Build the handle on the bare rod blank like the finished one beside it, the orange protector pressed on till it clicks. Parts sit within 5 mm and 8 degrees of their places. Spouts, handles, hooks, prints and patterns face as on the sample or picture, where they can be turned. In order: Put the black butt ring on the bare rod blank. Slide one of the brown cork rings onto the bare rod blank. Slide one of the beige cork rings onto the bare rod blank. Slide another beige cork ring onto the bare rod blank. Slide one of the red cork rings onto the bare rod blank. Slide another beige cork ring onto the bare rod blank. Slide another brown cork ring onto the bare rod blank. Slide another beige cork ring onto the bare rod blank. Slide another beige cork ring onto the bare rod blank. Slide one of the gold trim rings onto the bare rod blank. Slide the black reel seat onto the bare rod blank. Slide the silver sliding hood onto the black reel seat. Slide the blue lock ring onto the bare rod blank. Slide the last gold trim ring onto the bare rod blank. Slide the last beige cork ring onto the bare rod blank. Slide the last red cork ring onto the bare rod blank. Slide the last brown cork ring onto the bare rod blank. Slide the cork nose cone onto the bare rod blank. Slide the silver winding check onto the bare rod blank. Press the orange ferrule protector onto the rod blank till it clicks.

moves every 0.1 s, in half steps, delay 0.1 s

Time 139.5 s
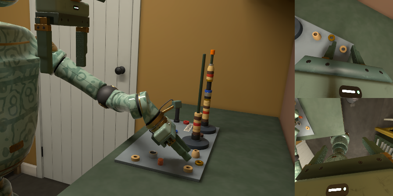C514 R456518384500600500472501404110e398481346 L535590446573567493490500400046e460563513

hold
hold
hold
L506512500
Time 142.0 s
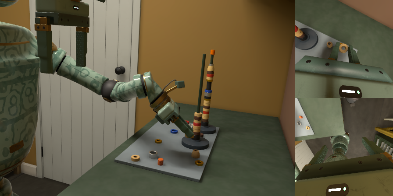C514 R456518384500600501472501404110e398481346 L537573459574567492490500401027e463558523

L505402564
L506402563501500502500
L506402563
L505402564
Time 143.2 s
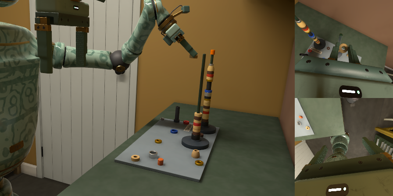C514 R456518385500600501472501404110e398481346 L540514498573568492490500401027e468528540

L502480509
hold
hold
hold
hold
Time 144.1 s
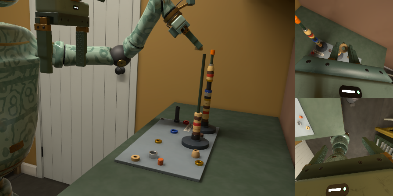C514 R456518385500600501472501404110e398481346 L546509500573568493490500401027e469524537

L524510498
L510514499
L503514500
L500512500
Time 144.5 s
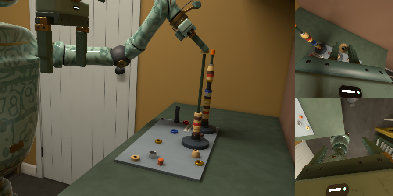C514 R456518385500600501472501404110e398481346 L551511500573567493490500401027e469524535

L497508500
L498504501
hold
hold
L500512500
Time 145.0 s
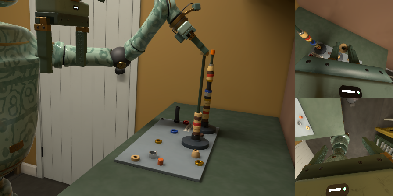C514 R456518384500600501472501404110e398481346 L551512500573567493490500401026e469526535

L500526500
L500552500
L501576502
L501600502
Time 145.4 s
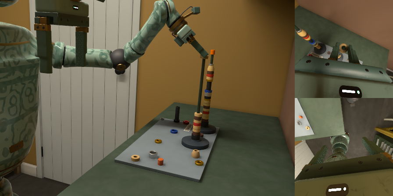C514 R456518384500600501472501404110e398481346 L551519500574567493490500401026e468532538

L501614502
L500620500e477570522
L500622500e476568518
L501622502
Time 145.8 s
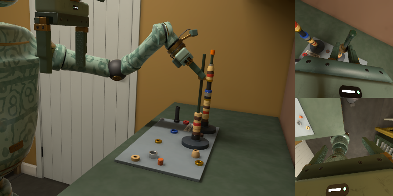C514 R456518384500600501472501404110e398481346 L551538500574567493490500401026e465542542

L501618502
L500604500
L500586500
L501562502500500503500
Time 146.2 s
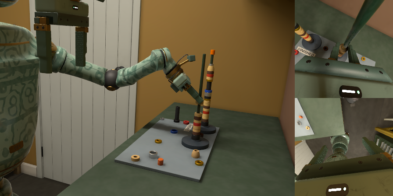C514 R456518384500600501472501404110e398481346 L551560500574567493490501401026e459553546

L503542500501500504500
L503522500
hold
hold
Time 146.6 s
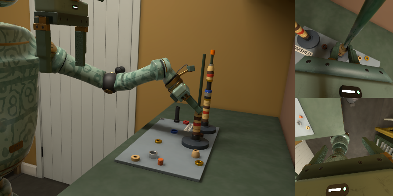C514 R456518384501600501472501404110e398481346 L551568500573568493490501401026e458555546

hold
L501508502500500503520
L500502500
L500498500
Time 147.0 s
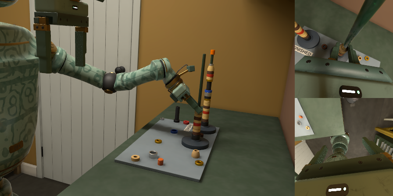C514 R456518384500600501472501404110e398481346 L551568500573568493490501401030e458555546

L494492500
L473496502
L449504504
L424520504
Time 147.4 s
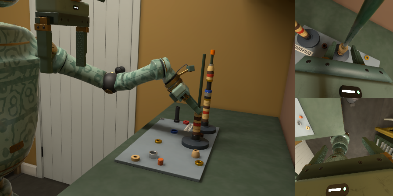C514 R456518384500600501472501404110e398481346 L549568500573568493490501401046e457556547

L410538502
L403552500
L405560499500500500500e445530544
L409564498
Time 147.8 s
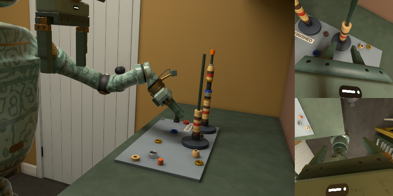C514 R456518385500600501472501404110e398481346 L532575500573568493490501401046e449560557

L416564500500500500500
L435556500
L455544499
L477524498500500500500
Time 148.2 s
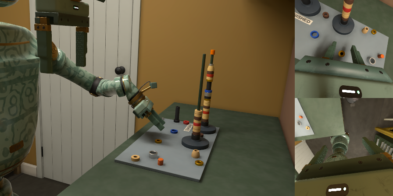C514 R456518385500600501472501404110e398481346 L515587500573567493489501401046e439565564

L492508499
hold
hold
hold
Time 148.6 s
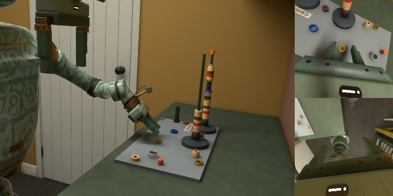C514 R456518385500600501472501404110e398481346 L513590500574567493489501401046e437566565

L506512500
L510526499
L509536498
L505538496
L502532499
